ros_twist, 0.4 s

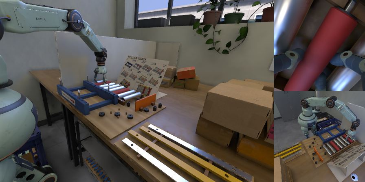R 580 306 786, -1 -1 -100, 1 100 -1, 39, tips 0 -34 146, 20 15 144, -20 15 144. Base. Camera 15 -581 1108, 71 62 -34, 67 -74 6

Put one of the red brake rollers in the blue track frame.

twist: {linear: {x: 0.000, y: -0.001, z: 0.045}, angular: {x: 0.00, y: 0.00, z: 0.00}}
gripper: {position: 0.024}
thumb: {thumb_x: 0.000, thumb_y: -0.004, thumb_z: 0.002}
index: {index_x: 0.004, index_y: -0.005, index_z: 0.001}
middle: {middle_x: -0.002, middle_y: -0.005, middle_z: 0.001}
cmd_vel: {linear: {x: 0.000, y: 0.000}, angular: {z: 0.000}}
